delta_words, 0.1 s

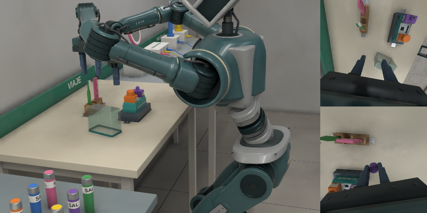R -190 518 1812, 0 100 0, 2 0 100, 24. L -257 424 1620, 0 100 0, 92 -1 -39, 46. Base. Camera 617, -1 33 94, 100 3 0

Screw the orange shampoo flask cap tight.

R right 49 up 39 near 56 ccw 25 close 4 L left 21 near 4 ccw 26 B500500500
